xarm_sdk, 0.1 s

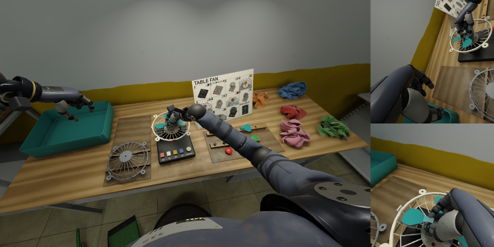R 557 -10 138, -2 54 -84, 100 7 2, 1, tips 16 36 124, 16 58 125, 7 45 63, -10 43 56, -22 42 51. L 530 299 305, 6 6 -100, -68 74 0, 26, tips 15 -19 124, 15 -76 125, 6 -44 74, -10 -40 66, -21 -39 60. Camera 125 -16 647, 62 -13 -77, -21 -98 0
right.set_servo_cartesian([556.9, -9.7, 137.7, 178.6, -32.4, 94.7])
right.set_gripper_position(8)
right.move_thumb(15.8, 35.6, 124.1)
right.move_index(15.8, 58.2, 124.8)
right.move_middle(6.6, 44.8, 62.9)
right.move_ring(-10.5, 42.9, 56.1)
right.move_little(-22.0, 41.7, 50.7)
left.set_servo_cartesian([530.4, 298.7, 304.5, 180.0, 4.8, -137.3])
left.set_gripper_position(230)
left.move_thumb(15.4, -18.6, 124.0)
left.move_index(15.5, -75.5, 125.3)
left.move_middle(5.8, -43.7, 74.1)
left.move_ring(-9.8, -40.4, 66.1)
left.move_little(-21.1, -38.9, 59.8)

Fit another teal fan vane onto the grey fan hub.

right.set_servo_cartesian([556.8, -9.9, 137.7, 178.7, -32.4, 94.6])
right.set_gripper_position(0)
right.move_thumb(19.8, 63.6, 111.1)
right.move_index(20.4, 34.2, 113.3)
right.move_middle(6.5, 45.0, 63.4)
right.move_ring(-10.7, 43.1, 56.1)
right.move_little(-21.4, 40.9, 51.4)
left.set_servo_cartesian([530.5, 298.5, 304.7, 180.0, 4.8, -137.3])
left.set_gripper_position(232)
left.move_thumb(15.3, -18.9, 124.0)
left.move_index(15.4, -75.6, 125.3)
left.move_middle(5.8, -43.8, 74.3)
left.move_ring(-9.9, -40.5, 66.1)
left.move_little(-20.9, -38.8, 59.8)
